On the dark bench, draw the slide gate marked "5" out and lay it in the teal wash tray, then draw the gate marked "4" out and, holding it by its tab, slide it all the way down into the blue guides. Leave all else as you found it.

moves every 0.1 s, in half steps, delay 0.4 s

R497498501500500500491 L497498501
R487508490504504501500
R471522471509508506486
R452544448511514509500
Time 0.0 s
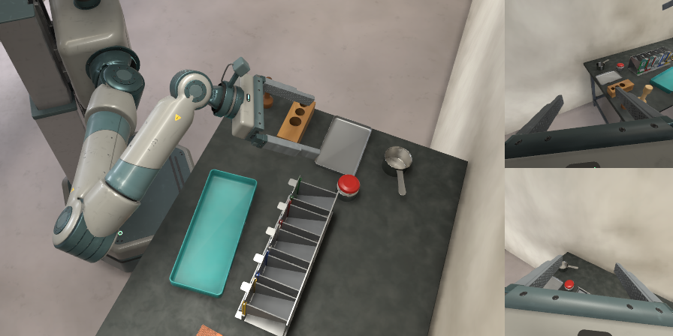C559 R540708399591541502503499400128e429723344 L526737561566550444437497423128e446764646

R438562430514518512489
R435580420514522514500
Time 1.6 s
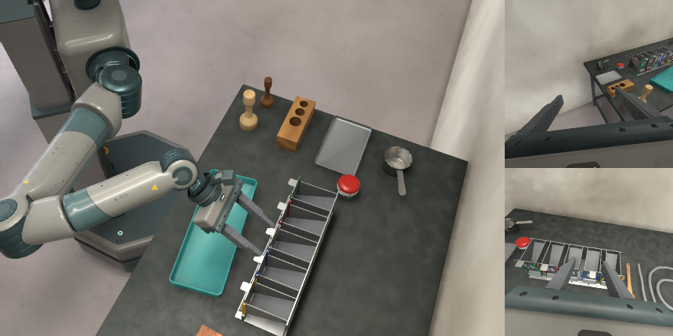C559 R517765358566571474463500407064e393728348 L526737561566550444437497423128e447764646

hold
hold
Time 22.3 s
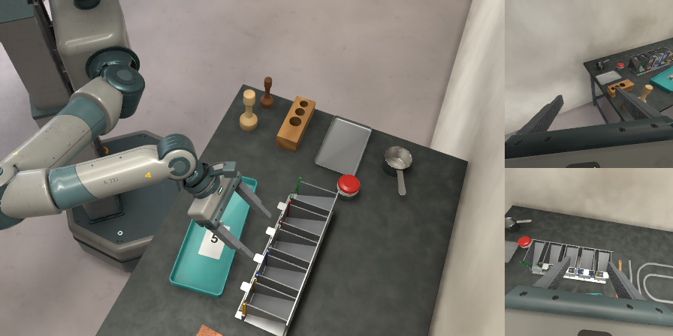C559 R513750356560576476463500407089e390709353 L526736561566550444437497423128e447764646

hold
hold
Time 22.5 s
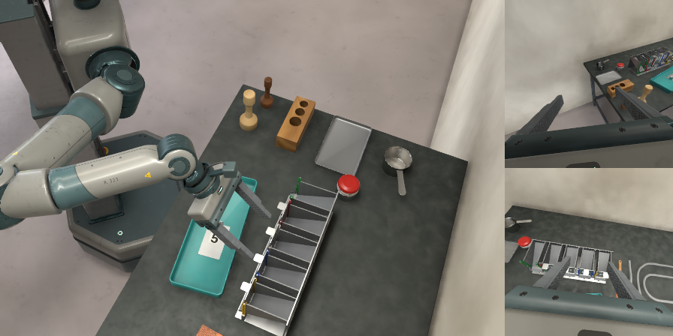C559 R513750356560576476463500407089e390709353 L526736561566550444437497423128e447764646

hold
hold
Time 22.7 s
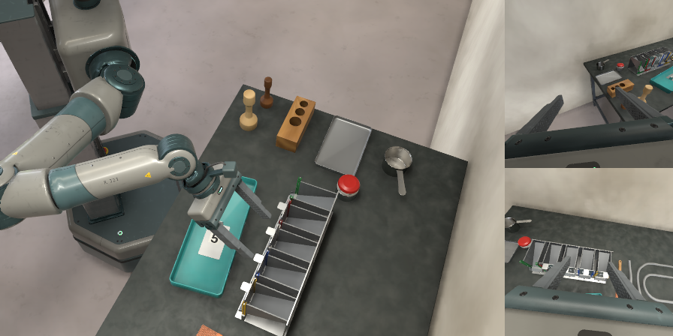C559 R513750356560576476463500407089e390709353 L526736561566550444437497423128e447764646

done
